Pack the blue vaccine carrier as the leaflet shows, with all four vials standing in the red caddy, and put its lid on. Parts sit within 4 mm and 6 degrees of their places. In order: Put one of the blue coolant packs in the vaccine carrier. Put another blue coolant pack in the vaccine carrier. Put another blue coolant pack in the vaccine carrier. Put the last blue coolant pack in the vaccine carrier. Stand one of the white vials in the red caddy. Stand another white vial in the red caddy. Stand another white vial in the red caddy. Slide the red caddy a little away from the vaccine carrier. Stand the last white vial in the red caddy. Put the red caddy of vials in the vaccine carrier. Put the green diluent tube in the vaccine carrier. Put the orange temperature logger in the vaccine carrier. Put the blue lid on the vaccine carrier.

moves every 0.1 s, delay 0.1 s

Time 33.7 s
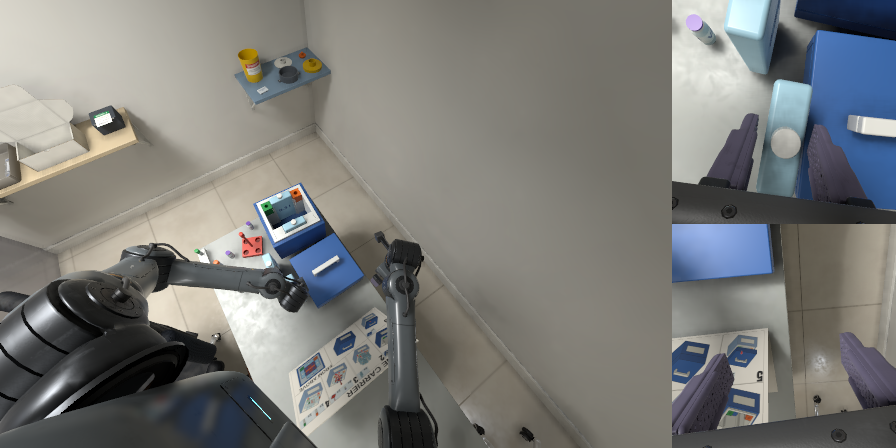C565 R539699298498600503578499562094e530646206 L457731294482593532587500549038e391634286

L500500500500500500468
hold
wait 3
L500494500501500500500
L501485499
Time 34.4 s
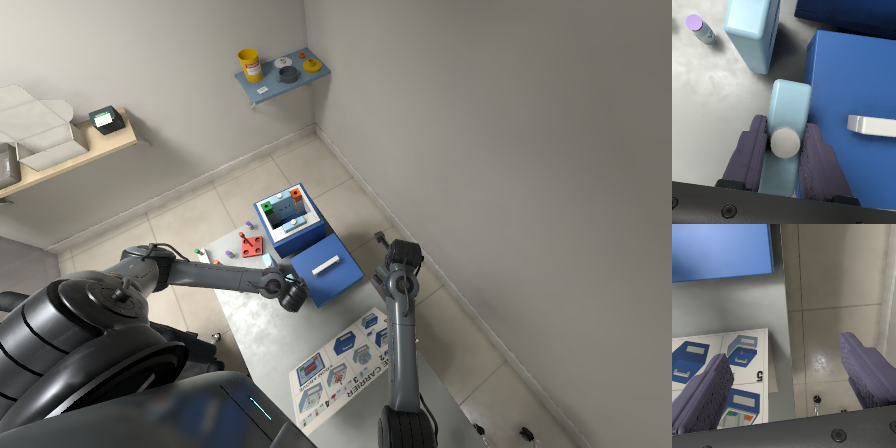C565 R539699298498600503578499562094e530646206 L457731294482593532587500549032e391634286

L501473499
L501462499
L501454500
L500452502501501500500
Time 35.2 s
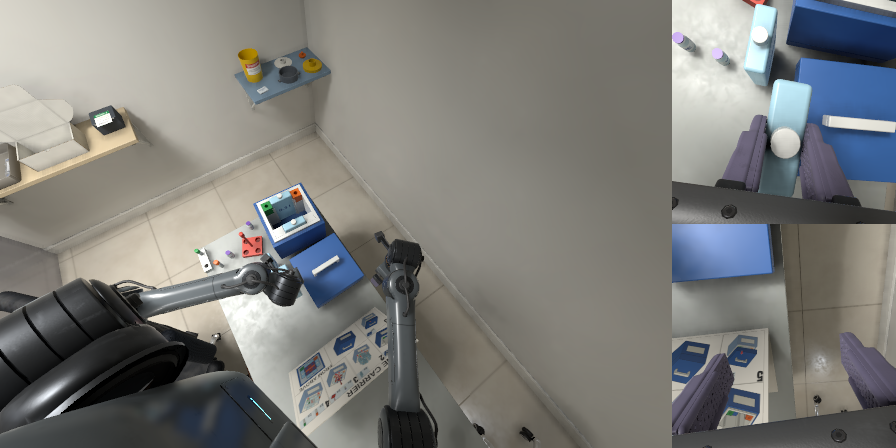C565 R539699298498600503578500562094e530646207 L456701296482593533588500548032e381636261

L486469542
L488471544
L491474547
L494476548
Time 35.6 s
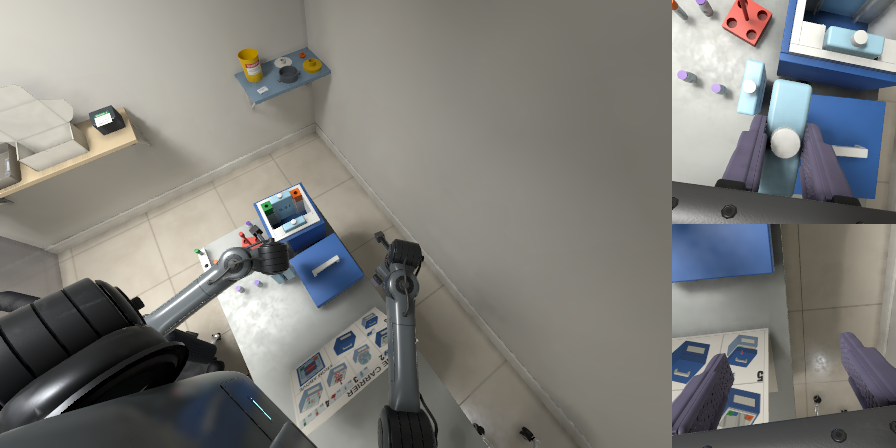C565 R539699298498600503578500562094e530646206 L450688313482593533588500548032e390642242

L497478549
L501479551
L504481552
L507482553
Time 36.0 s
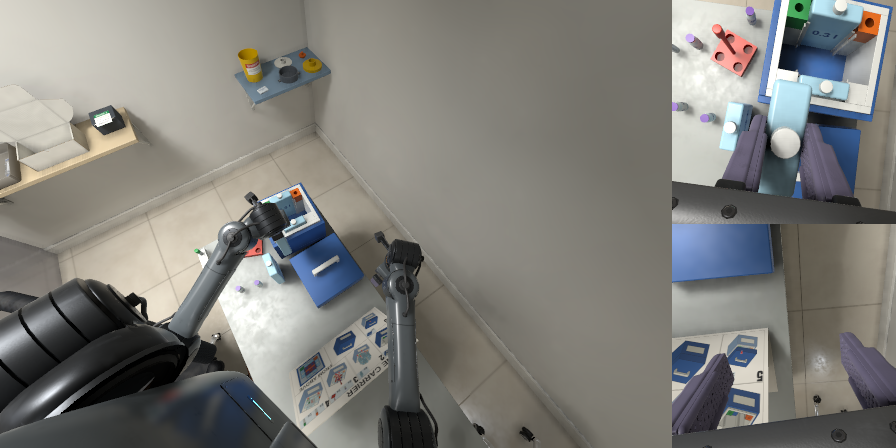C565 R539699298498600503578499562094e530646206 L448678337482593533588500548032e412651250

L510485553
L512488552
L515492551
L518497550
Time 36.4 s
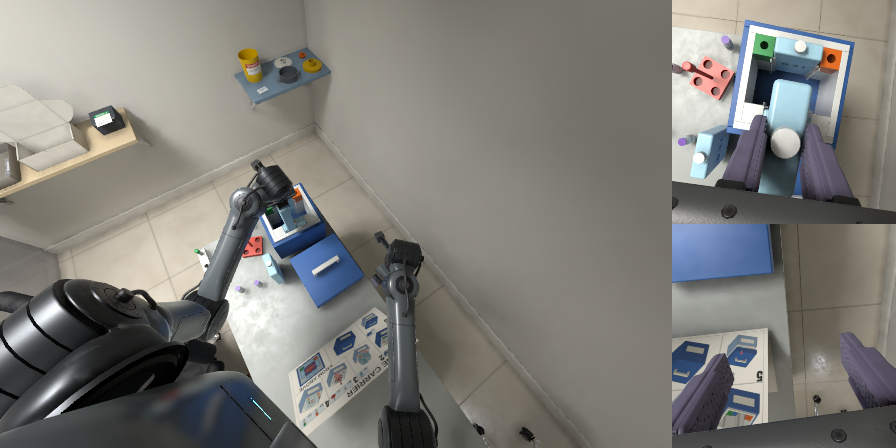C565 R539699298498600503578499562094e530646206 L451673356482593533588500548032e420651265

L521505546
L520513540
L515519528
L510522516
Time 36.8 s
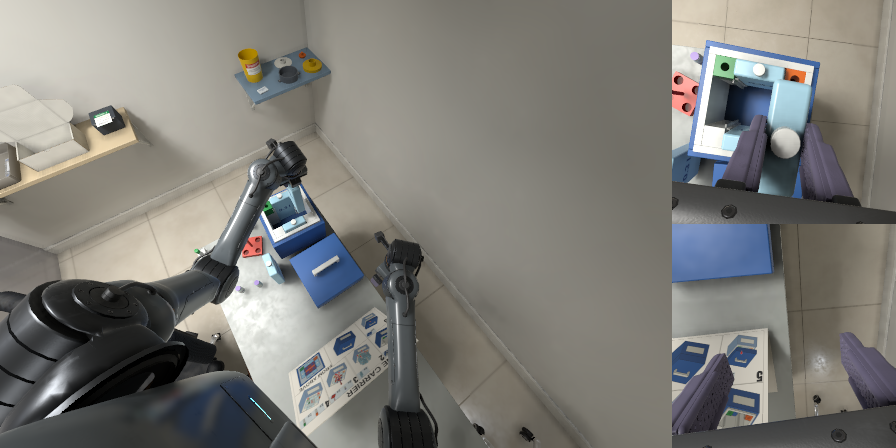C565 R539699298498600503578499562094e530646206 L460677377482593533588500548032e424644286

L506519506
L502512502
L501505501
hold
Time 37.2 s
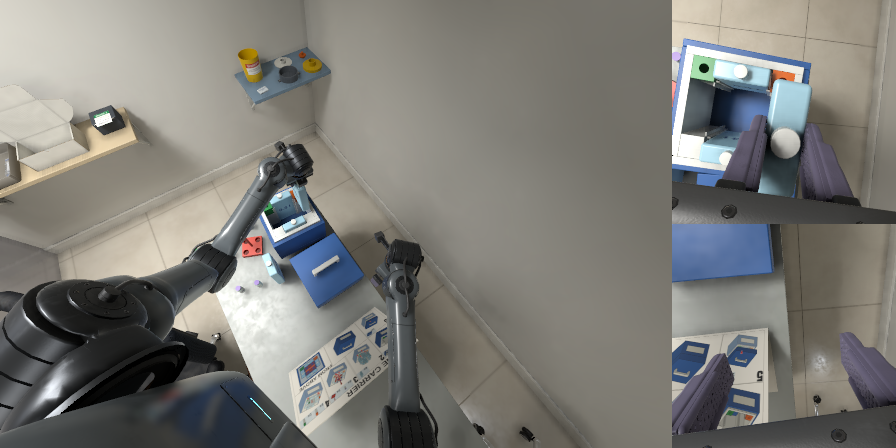C565 R539699298498600503578499562094e530646206 L462685380482593533588500548032e422643288

hold
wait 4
L501498501
hold
hold
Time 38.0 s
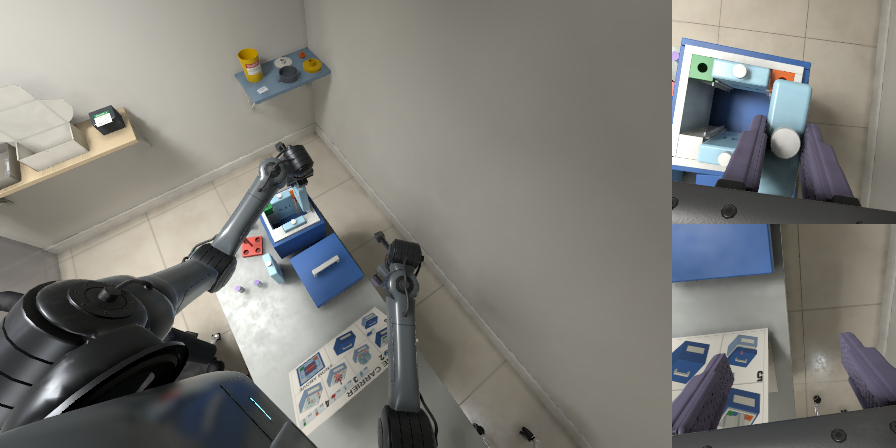C565 R539699298498600503578499562094e530646206 L462685380482593533588499548032e423643288

hold
L499503500
L499508499499500501500
L499517499
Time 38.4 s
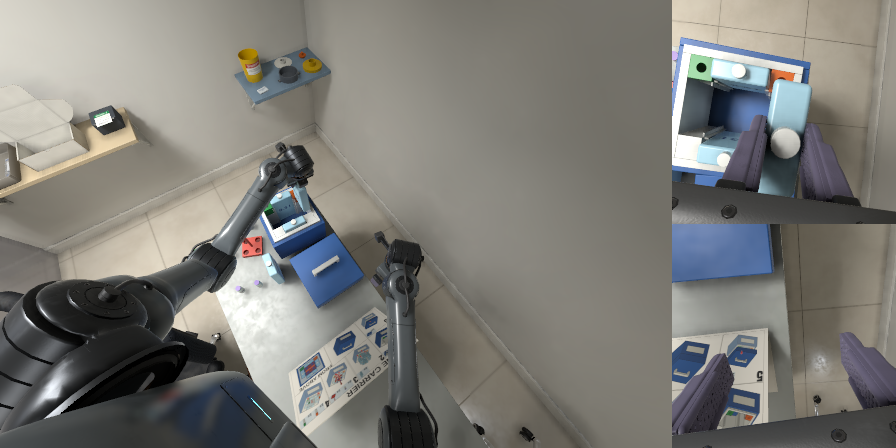C565 R539699298498600503578499562094e530646206 L462686380482593533588500548032e422643288

L500525501499500500500
L500535500
L501541500
L500543500
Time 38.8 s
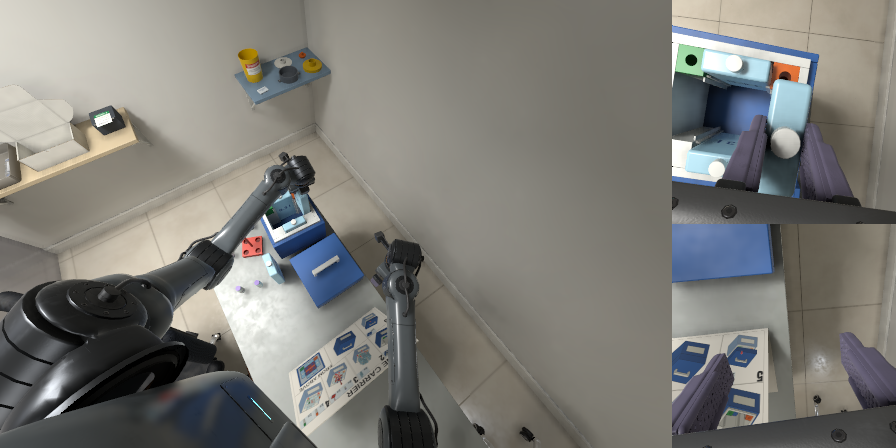C565 R539699298498600503578499562094e530646206 L462699380482593532588501548032e421642290

L500540500
L500535500
L500530500
L500523500
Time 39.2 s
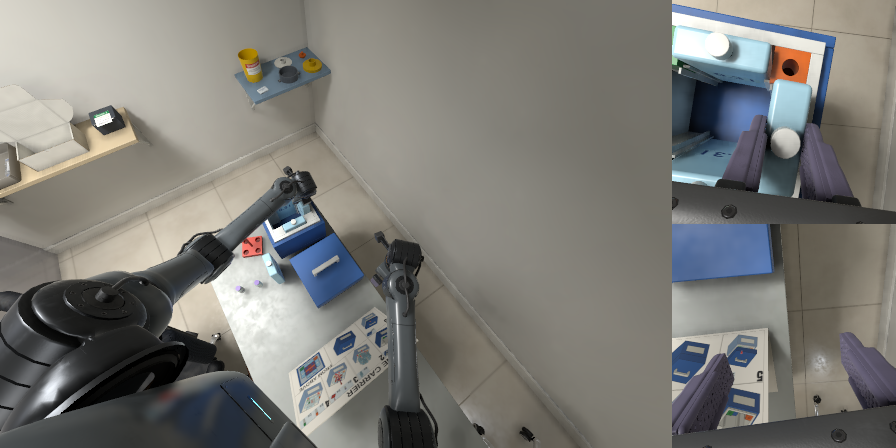C565 R539699298498600503578499562094e530646206 L462718380482593532588501548032e421639294

L500518499
L501512500
L501506500
L500502500
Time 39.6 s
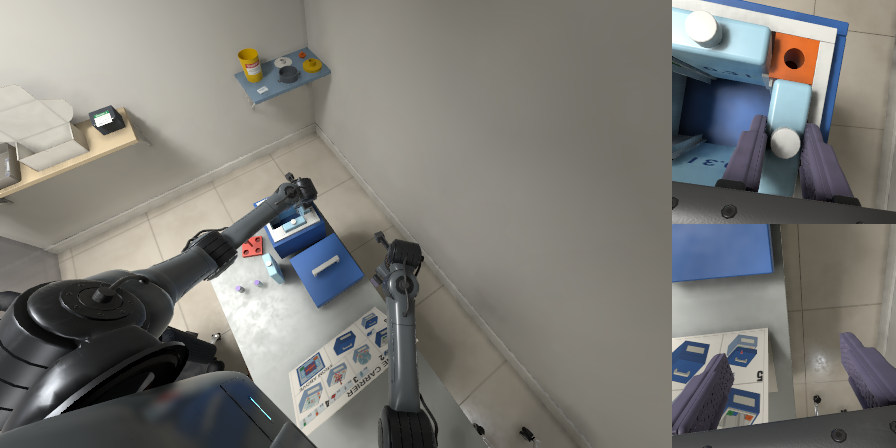C565 R539699298498600503578499562094e530646207 L462724380482593532588501548032e423639295

hold
hold
L500499500
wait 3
L500500500500500500512
hold
